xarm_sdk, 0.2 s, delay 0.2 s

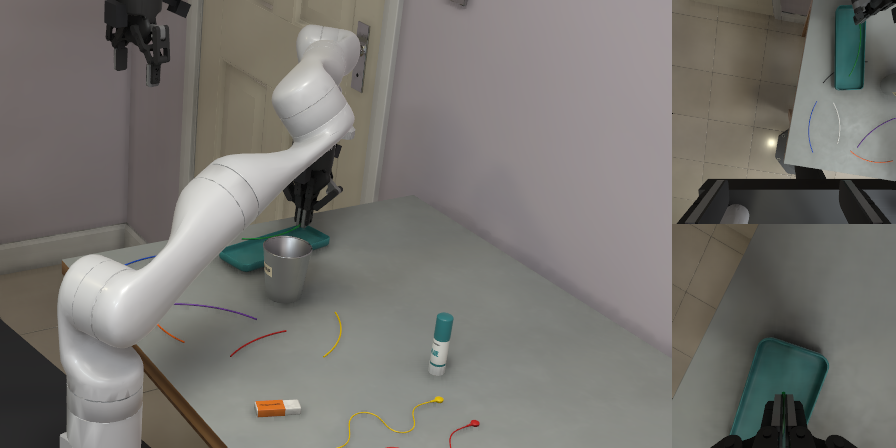R 676 -17 864, 0 6 -100, 35 -94 -5, 2. L 432 157 1110, 0 0 -100, 0 -100 0, 85. Camera -592 -1313 1691, 66 63 -42, 72 -68 10
right.set_servo_cartesian([676.3, -17.4, 864.1, -176.9, -1.3, 20.3])
right.set_gripper_position(18)
left.set_servo_cartesian([432.1, 157.3, 1110.4, -180.0, 0.0, 0.1])
left.set_gripper_position(850)

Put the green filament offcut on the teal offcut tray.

right.set_servo_cartesian([675.8, -17.2, 845.2, -176.9, -1.3, 20.2])
right.set_gripper_position(0)
